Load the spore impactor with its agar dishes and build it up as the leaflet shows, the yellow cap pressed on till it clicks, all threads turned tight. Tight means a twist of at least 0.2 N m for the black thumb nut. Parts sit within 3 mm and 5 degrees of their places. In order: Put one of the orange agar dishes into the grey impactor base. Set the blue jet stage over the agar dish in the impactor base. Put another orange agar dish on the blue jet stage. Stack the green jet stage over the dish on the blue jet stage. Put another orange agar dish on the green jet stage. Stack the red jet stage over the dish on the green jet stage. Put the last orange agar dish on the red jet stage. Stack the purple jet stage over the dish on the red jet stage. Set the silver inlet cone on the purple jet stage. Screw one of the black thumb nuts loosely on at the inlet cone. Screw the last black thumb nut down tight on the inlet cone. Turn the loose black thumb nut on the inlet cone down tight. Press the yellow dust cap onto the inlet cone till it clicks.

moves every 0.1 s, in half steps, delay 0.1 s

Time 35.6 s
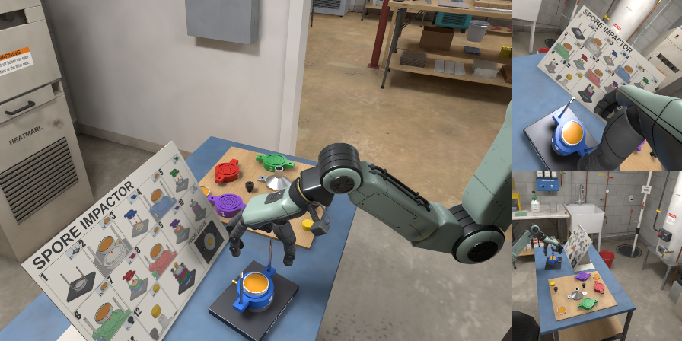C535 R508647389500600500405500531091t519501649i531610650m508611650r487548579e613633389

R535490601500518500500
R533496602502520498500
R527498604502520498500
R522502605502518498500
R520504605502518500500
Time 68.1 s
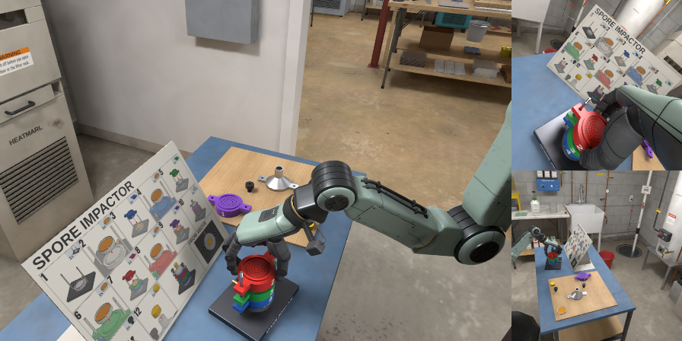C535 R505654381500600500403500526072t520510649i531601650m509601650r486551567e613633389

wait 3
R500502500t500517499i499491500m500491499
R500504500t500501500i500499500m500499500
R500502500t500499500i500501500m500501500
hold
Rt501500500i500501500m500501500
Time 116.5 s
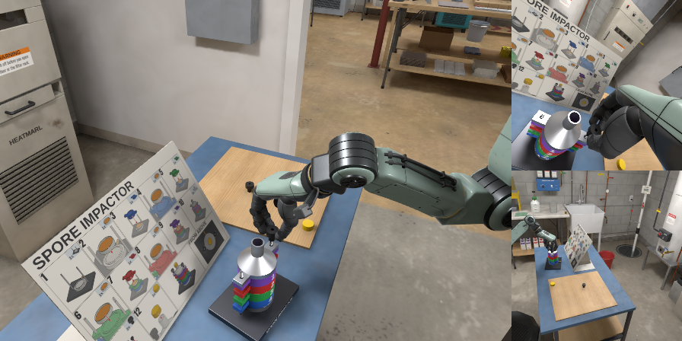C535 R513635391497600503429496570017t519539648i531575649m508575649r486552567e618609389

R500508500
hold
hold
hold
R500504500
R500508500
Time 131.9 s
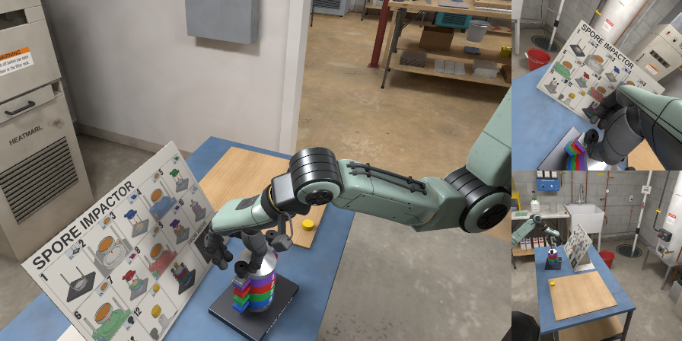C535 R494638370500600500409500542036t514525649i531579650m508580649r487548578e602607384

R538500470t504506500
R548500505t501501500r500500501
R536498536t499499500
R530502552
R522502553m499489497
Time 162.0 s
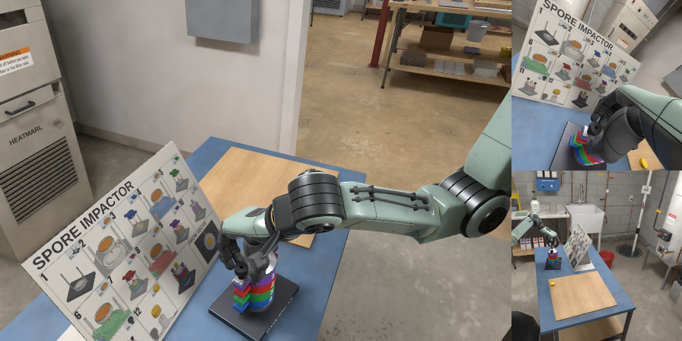C535 R498640369500600500433500574036t519529648i531585649m508585650r487550575e599606380

R500500500500496500500
R500500502500474500500
R498500502500446500500
R498502504500432500500
R500500504500430500500
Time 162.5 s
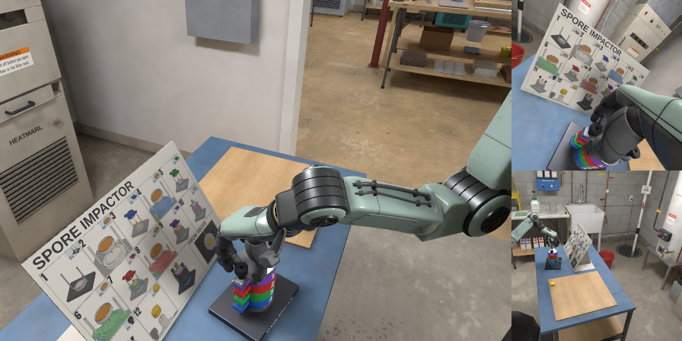C535 R498640369500600500419500558036t519529648i531583649m508584650r487548579e603607383

R500500504500432502500
R498500502500436502500
R498500502498456502500
R500500502498482500500
R500500500500496500500
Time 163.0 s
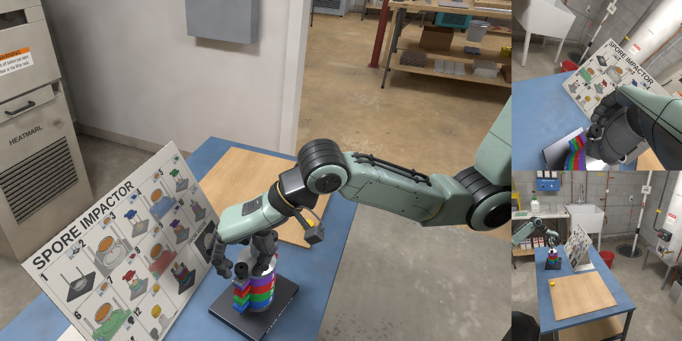C535 R498640370500600500400500505036t519529648i531583649m508584650r487548579e609608388

hold
Ri500501500m500499500
Rt500503500i500497500m500496500
Rt500507500i500494500m500492500
Rt500510500i500490500m500490500
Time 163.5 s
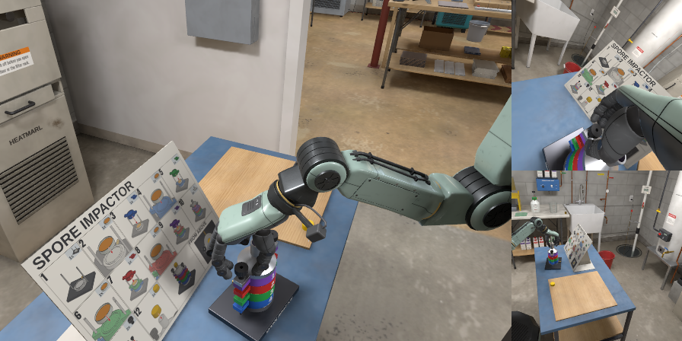C535 R497640370500600500400500503033t519530648i531582650m508582650r487548579e609608388

Rt500511500i500489500m500489500
Rt500509500i500490500m500498500
Rt501506498i499499499m500496498r500500499
R502502500t502520492i498494496m499490494r500500497
Rt503530487i497489494m499485492r500500496
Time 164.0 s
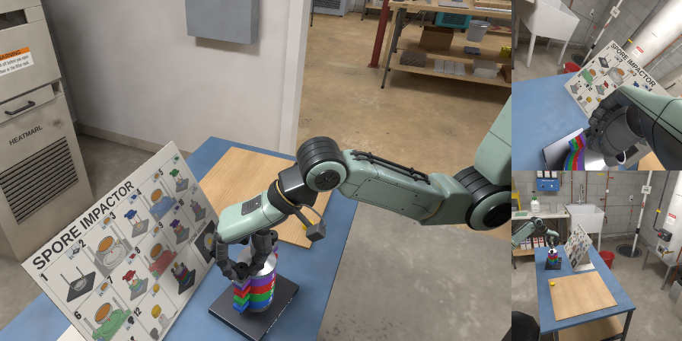C535 R497640370500600500400500503019t520537649i531575650m508575650r487548579e609608388

Rt502521492i498491497m499489495
Rt502522493i499489497m500487495r500500497
Rt502521493r500500497
Rr500500497
R500500500500510500500i498490497m499487495r500501497
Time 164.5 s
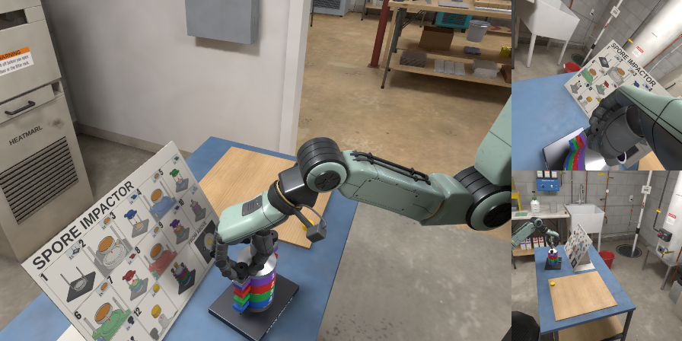C535 R498640370500600500400500503017t520538648i531574649m509574650r487548573e609608388

R502500498500524500500r500501497
R502500498500534500500
R502500498500536500500t503523492i498490497r500501497
R502500500500536500500t505526490i498489496m499484493
R504500500500536500500t507529489i497487496m499482492r500501498
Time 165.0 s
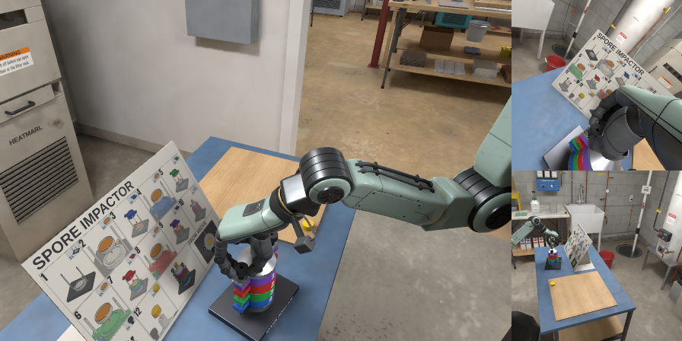C535 R498640370499600500404499528016t516539648i531573649m508576650r487550569e608608386

R504500500500536498500t509531488i497487495m499480491r500502499
R504500500500536498500t511531488
R506500501500536498500
R506500501500536498500t514531488m497478490
R508500501500536498500
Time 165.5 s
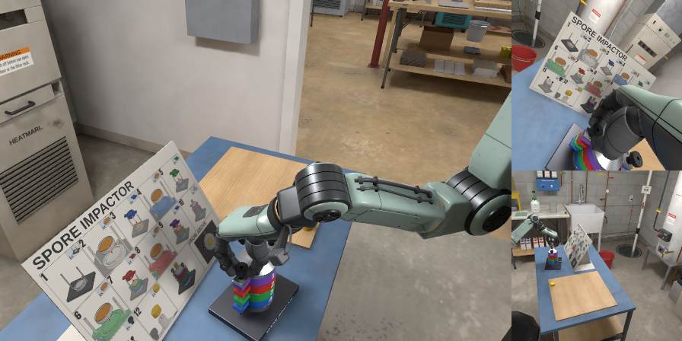C535 R497640369499600500418499557015t511540647i531572649m510577651r487552568e604607383

R508500501500536498500t518530488
R508498501500528498500
R506498501t518529488i496485495
Ri496481493m500483492
hold
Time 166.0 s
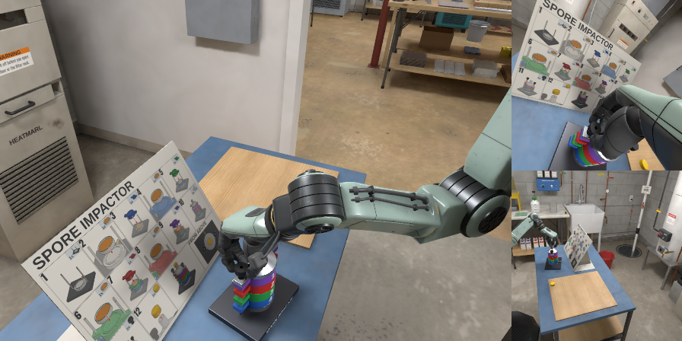C535 R498640370499600500432499573013t515542647i532577650m507571649r487552568e600606381

Rt514526491i496481494m500487494
Rt507512497i498492498m499494498
R501500494t499500500i499500500m499500500
Rt500500499i499501500
Rt500499500i499501500m500500499
R500500496t501499500m500500499
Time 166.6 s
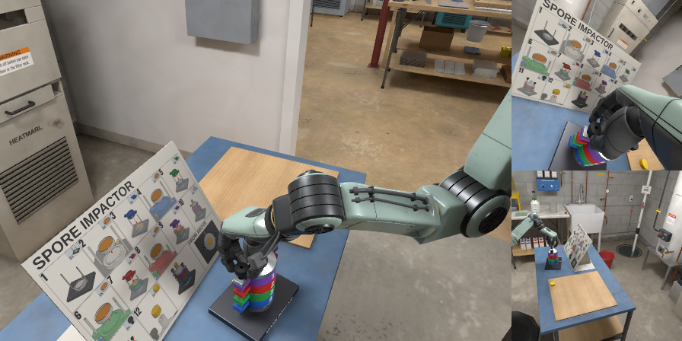C535 R498640370500600500432499574017t514541647i533579650m507574650r487552568e599606381

R500498498t501498500i500501499m500500499
Rt501494500i500505499m501505499r500499502
R498498498t503490501i499508499m501509500r500498506
Rt503491501i498507500m501510500r500499506
Rt503494501i499502500r500499507
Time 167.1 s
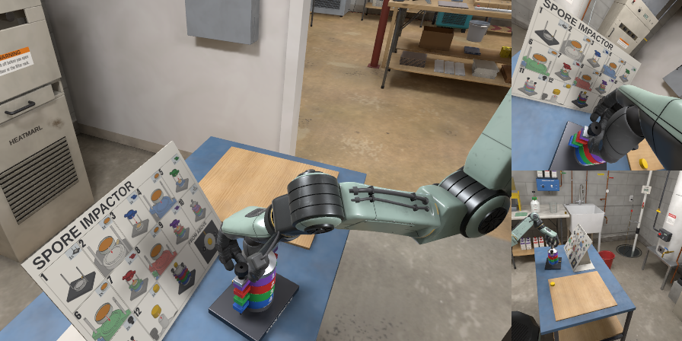C535 R498640369500600500432500574032t516533648i532586649m508581649r487550571e599606380

Rt502497501i499498501m500501501r500499506
R500492500i500496501r500498505
R502480500i500497500
R505458507t501500500
R510438517r500500501
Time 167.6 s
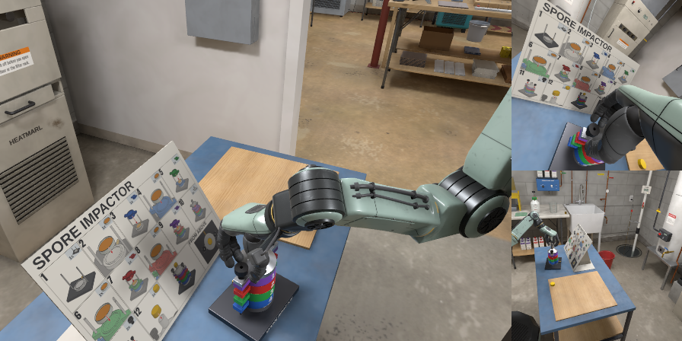C535 R499637369500600500432500574037t519528649i531584650m508584650r487548579e599606380

R524438537500498500500
R539454561500496500500
R548484576500496498500
R550510578500496498500
R539538563500496500500
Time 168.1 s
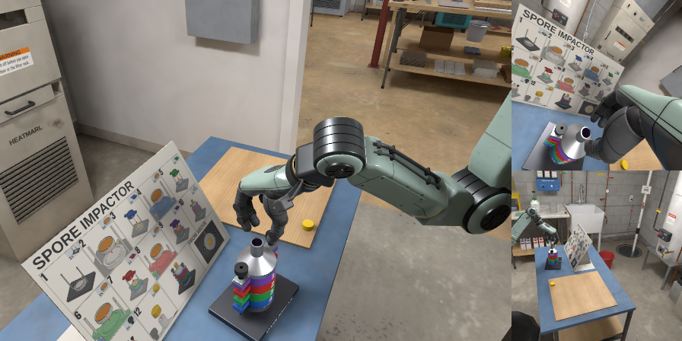C535 R506625381500600500431500572036t519528649i531583650m508584650r487549580e604607384

R526558539
R512554519
R505538507502500500500
R502522500
R500508500
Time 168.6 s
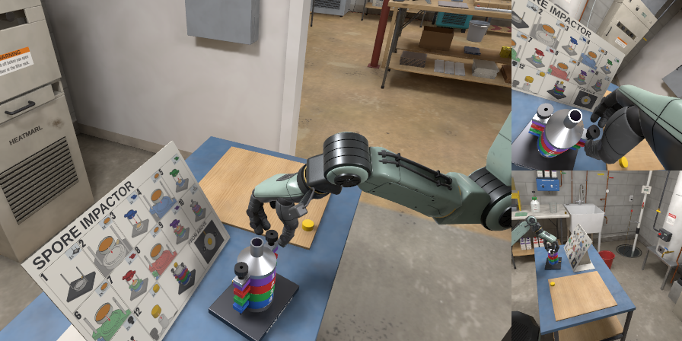C535 R513638391500600500429500570036t519528649i531583650m508584650r487549580e617609389

hold
hold
R503498528m500499499
R505498549
R494500519t501507499i499497500m500496499r500500499
R476500477t501518496i499492499m500492498r500500496
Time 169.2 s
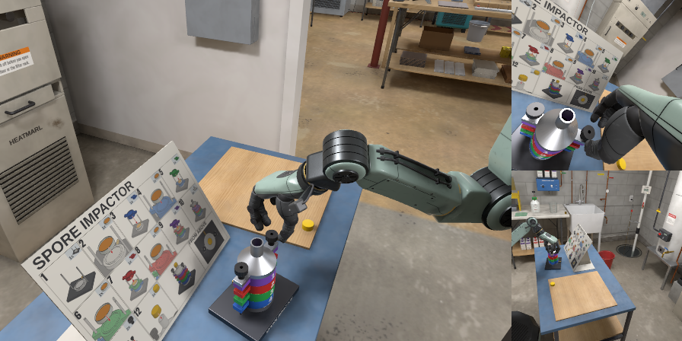C535 R513638397500600500429500570036t519528649i531583650m508583649r487549580e618609390

R462500460t503529492i498487497m500487496
R456498459t508529492i499489497m500489496r500500496
R483498458t510501501i501505501m500505502r500500503
R520500462t505494502m500508504
R544500489t500483504m500510504
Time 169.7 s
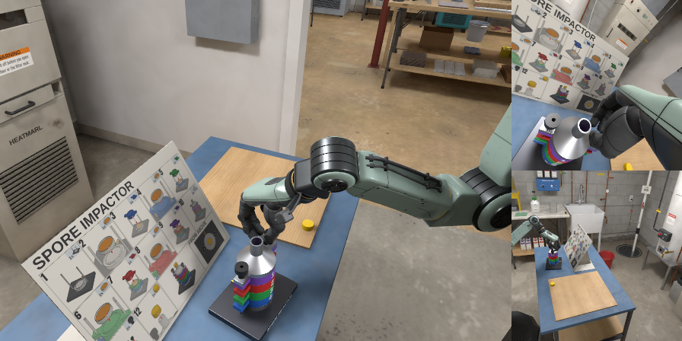C535 R507638388500600500429500570005t520548644i529572647m508573647r487549576e611608388

R548498521m500504502
R550504538t498498500
R540504541m499489497
R509504547i498493499m499489497
R477504544i497489499m500495498
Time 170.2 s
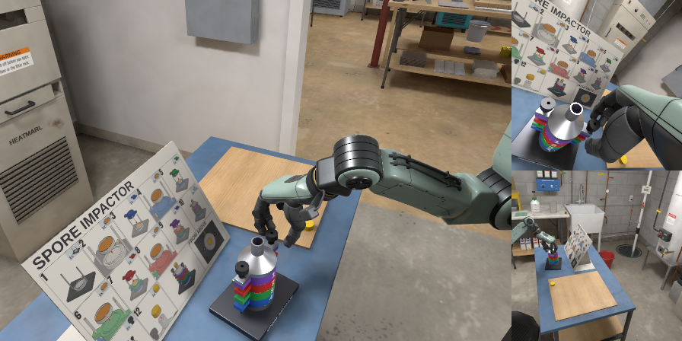C535 R517637392499600500429499570037t520531648i533590651m508585651r487549580e622609390

R461500510i499494499
R463500474i500499500
R460500459t502501500i500501500m500501500
R458498461
R490498461t505507499
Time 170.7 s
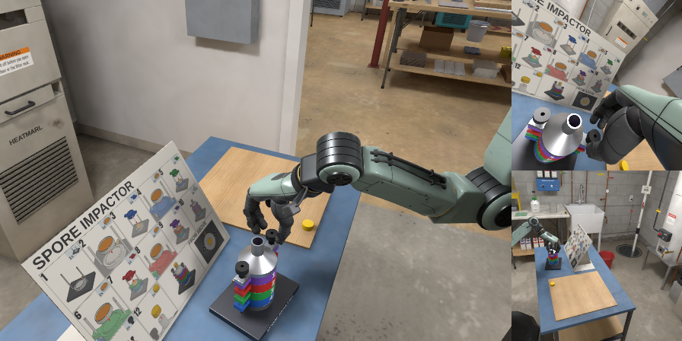C535 R509638393500600500429500570034t516526649i531579650m508580649r487549580e614609389

R531500461t501502500
R548500487
R544498521
R546502541m499493498
R541504545m498487497
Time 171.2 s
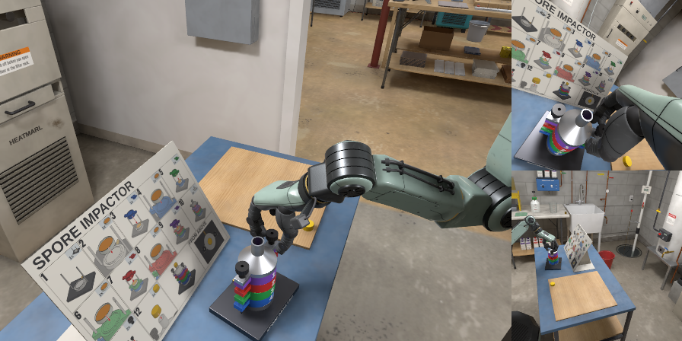C535 R513637388499600500429499570035t520532649i530580650m510592652r487549580e617609389

R511504548m499487497
R479504542i498490499m499496499
R461500510m500501500
R461502475i500499500m500503501
R458500461i500501500
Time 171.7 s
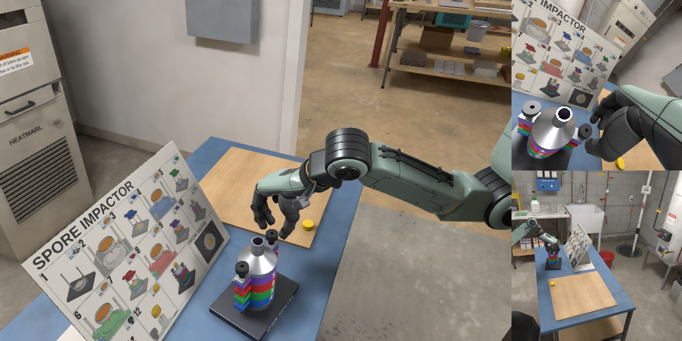C535 R513638397500600500429500571029t518531649i531579650m508578649r487549580e618609390

R460498461
R493498459t505507499i500501500
R529500461t501502500
R546500489
R546498521t499499500
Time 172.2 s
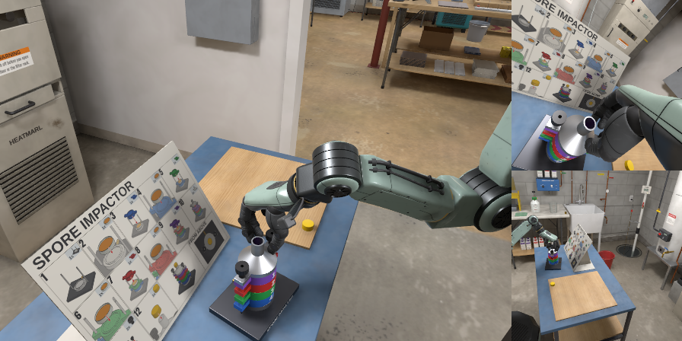C535 R509638386500600500429500571029t520532648i531580650m508581650r487549580e613609388

R546502541
R541504545m498487497
R511504548m499487496
R477504542i498490498m500496499
R461500510m500501500
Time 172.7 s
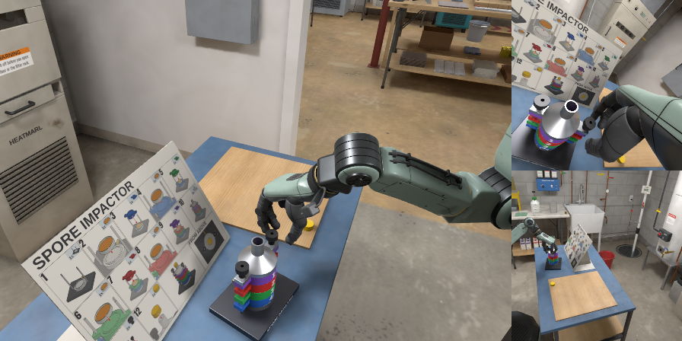C535 R517638395499600500429500570031t519532648i531584651m508579649r487549580e622609390

R461500475i500499500
R458500461m500502501
R460500461t506505500i500501501
R493500459t506507499i500501500
R531500461t502502500
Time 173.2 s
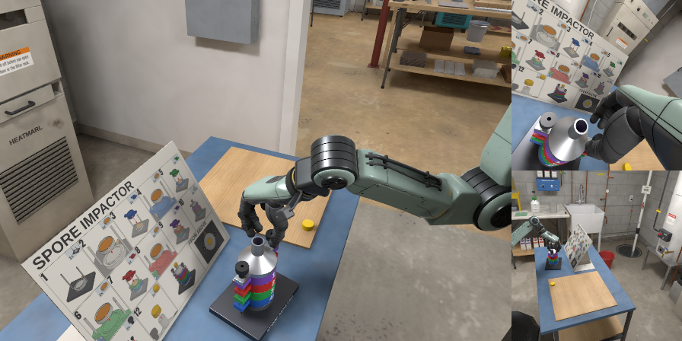C535 R507638391500600500429500571031t518530649i531580650m508580650r487549580e611608388

R546498489t499500500
R544498521t499499500
R546502541m499494498
R543502545m498487496
R511504548m499488496
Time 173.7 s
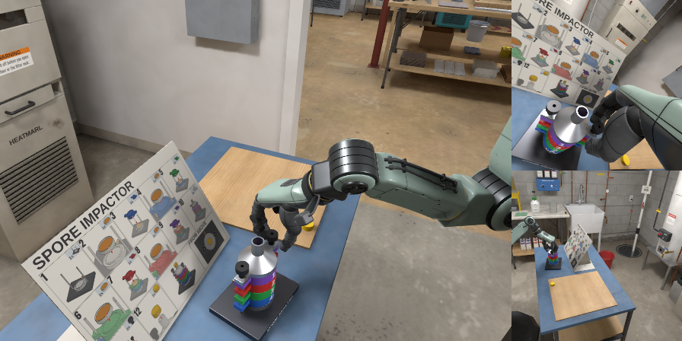C535 R515638390499600500429499570036t520531648i532585650m509589652r487549580e620609390

R477504544i497490499m500497499
R461500510i499494499m500501501
R461500473i500499500
R458500461m500502501
R460498461t505505500
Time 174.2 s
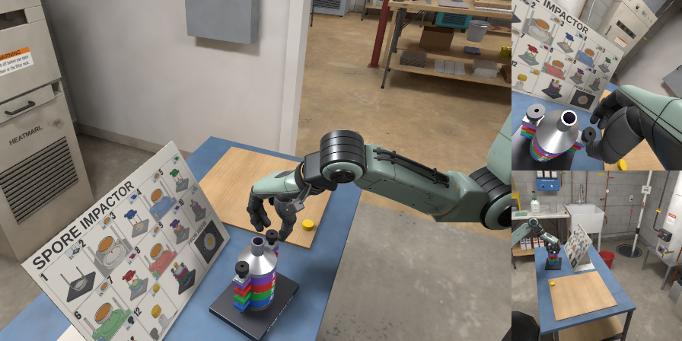C535 R511638395500600500429500570033t515527649i530579650m508580650r487549580e616609389

R493498459t504507500i500501500
R531500461t501502500
R546500489
R544498523t499499500
R546502541m499494498
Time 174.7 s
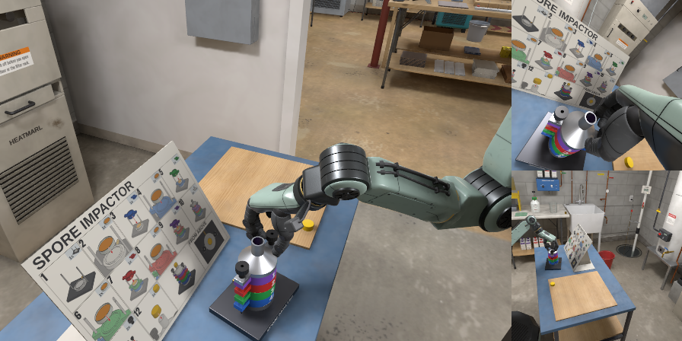C535 R511638386499600500429499570032t520532649i531581650m509586651r487549580e615609388

R541504543m498487497
R513504548m499488496
R479502544i498490499m500496499
R461500510i499494499m500501500
R459502475i500499500
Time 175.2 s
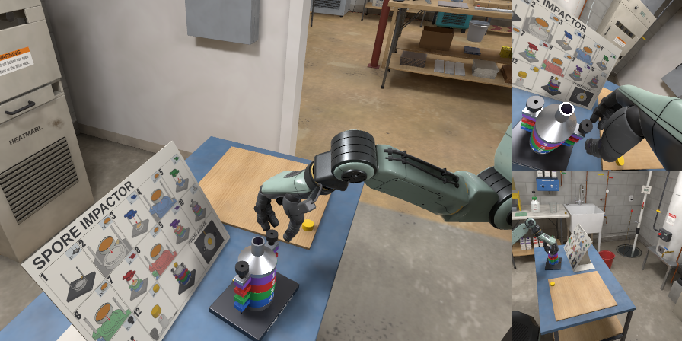C535 R515638397499600500429500570029t520531649i531581650m508578649r487549580e620609390

R458500461m500502501
R460498461t505505500
R492498461t505507499i500501500
R531500461t501502500
R546500489
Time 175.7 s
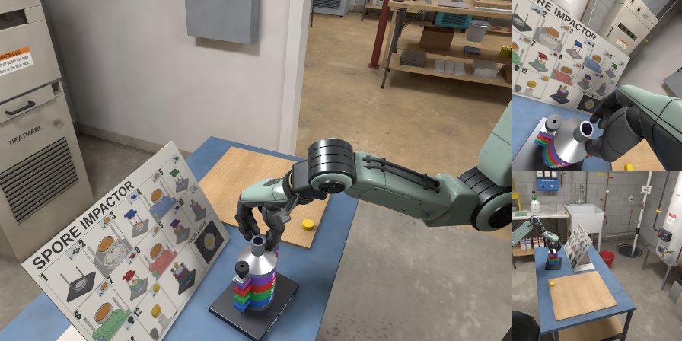C535 R506638390500600500429500571030t519531649i531580650m508580650r487549580e611608388

R540498521
R520502534m499494498
R499502530m498488497
R492500515m499489497
Rm499493498
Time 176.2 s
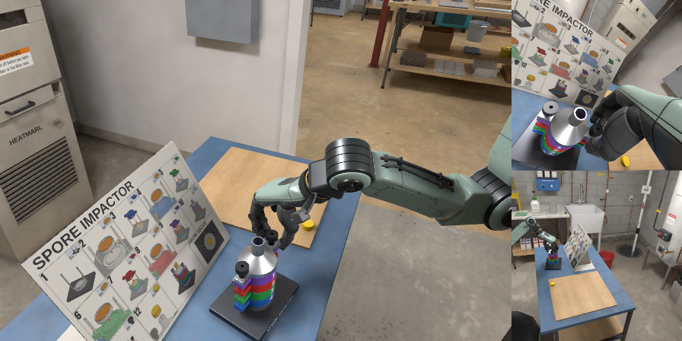C535 R513638390499600500429499570032t520532649i531581650m509585651r487549580e617609389

Rm500498499
R500500500m500499500
R501500506m501500500
R507500531
R506500551500498500500m500501500
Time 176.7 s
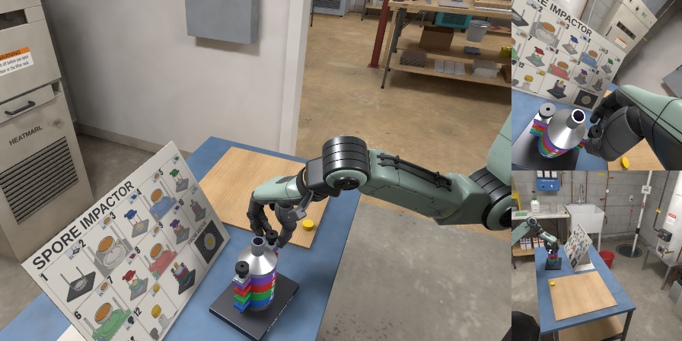C535 R512638392500600500429500571029t520532649i531581650m508579649r487549580e617609389

R494500521m500502500
R476500479
R462500462
R458500459t507504499
R487500454t509508499
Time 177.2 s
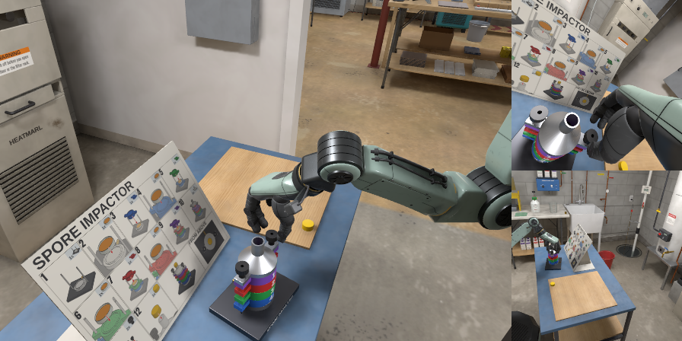C535 R510638394500600500428500570037t513525649i531581650m508581649r487549580e614609389

R527500459t505507499
R546500489t500501500
R546498523t499499500
R546502539t498498500m499494499
R538502540m498489498
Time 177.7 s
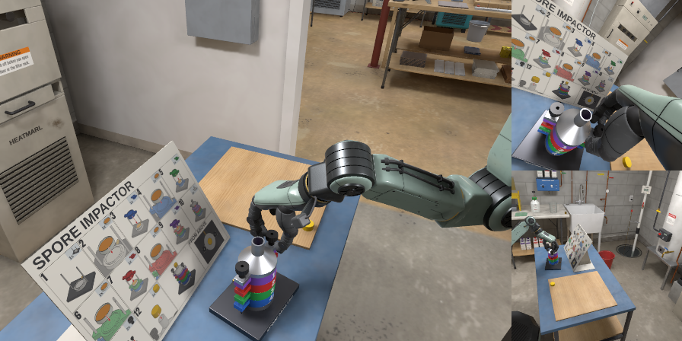C535 R513638389499600500428499570033t521533648i531581650m510590652r487549580e618609389

R509504545i498493499m499491498
R477502544i498490498m500498499
R461500510i499496499m500501500
R461500473i500500501
R458500461i500501501
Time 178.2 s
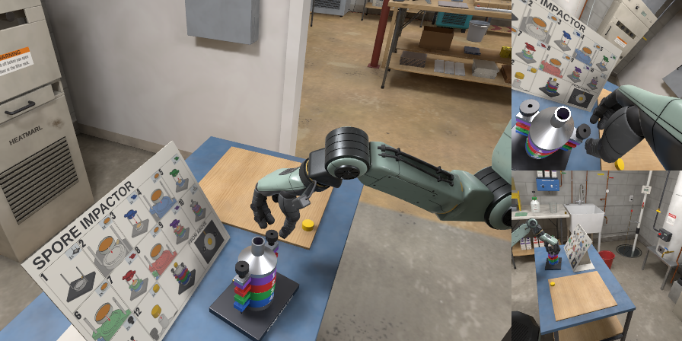C535 R513638398500600500428500570029t519531648i530579649m508579649r487549580e618609390

R460498461t506504500
R491498457t509509500
R527500459t504506500
R544500489t500501500
R546500523
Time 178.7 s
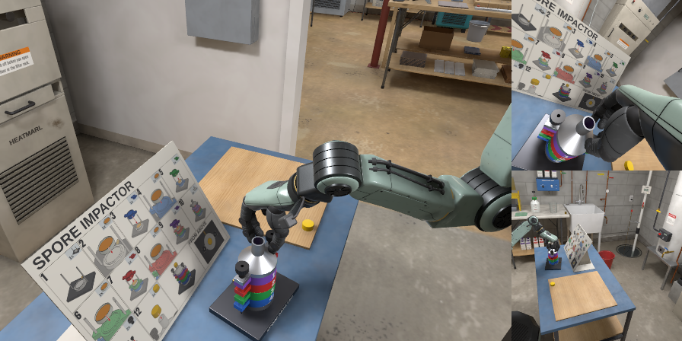C535 R509639387500600500428500570029t521532649i530580650m508580650r487549580e614609388

R548502542
R540504539m498489497
R508508521m499490497
R474508499500498498500i498490498m500498500
R471506493500478498500i498491498m500501501
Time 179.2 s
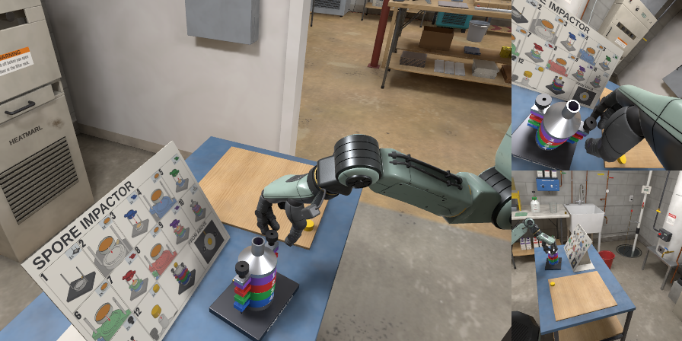C535 R516639393499600500428499570032t520532649i532587651m508579649r487549580e622609390

R484504496500458500500i499494498
R498500502500450500500i500499500
R504498502500452502500i501502500
R502496502500470502500i501503501
hold
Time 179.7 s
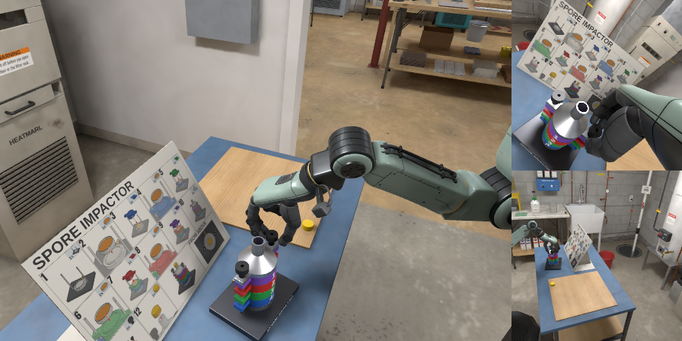C535 R513640392500600500409500541028t520532649i530578650m508580650r487549580e624609390

hold
R500502500500500500500
R502500500
Rt500501500i500498500m500498500
Rt500505500i500494500m500495500
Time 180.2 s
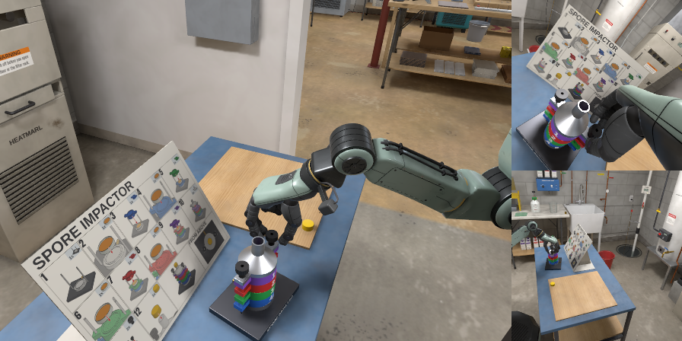C535 R513640392500600500407500536029t520532649i531581650m508580650r487549580e624609390

Rt500508500i500491500m500491500
Rt500511500i500494500m500495500
Rt500501500i500498499m500499499
Rt501512496i499494498m500494497r500500499
Rt502524491i498487496m500487494r500500496
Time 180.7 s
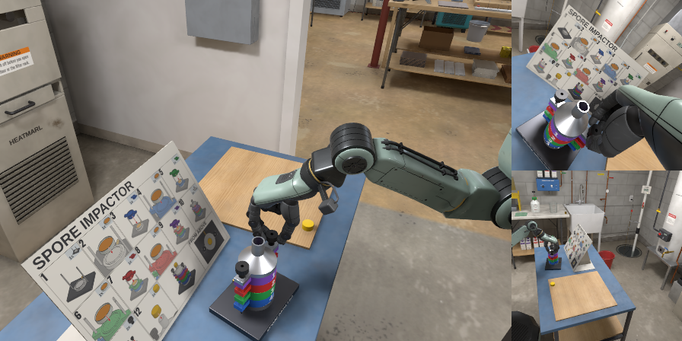C535 R513639393500600500407500536020t520536650i531575651m508576651r487549580e624609390

Rt503529489i497485495m500485493
Rt502522492i498488496m500488495r500500496
R500500500t502522492m499488495r500500497
Rr500500497
Ri497489496r500500497
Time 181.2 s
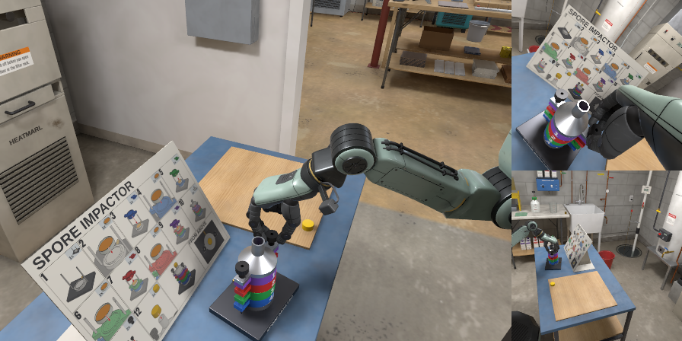C535 R513640393500600500407500536017t520538648i532573650m508575650r487549574e624609390

R500500500500502500500r500501497
R500500500500514500500
R502500500500528500500r500501497
R502500498500534500500
R502500500500536500500
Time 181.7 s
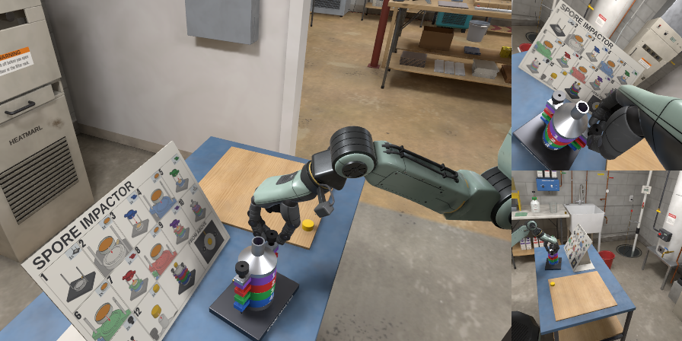C535 R513640392500600500410500543017t519538648i531573650m507575650r487550571e623609390

R502500500500536498500t505525491i498488496m500486494r500501498
R504500500500536498500t507528489i497486495m500484493
R504500500500536498500t509531488i497485495m499482492r500502499
R504500500500536498500i497485494
R506500501500536500500t511530488m499481491
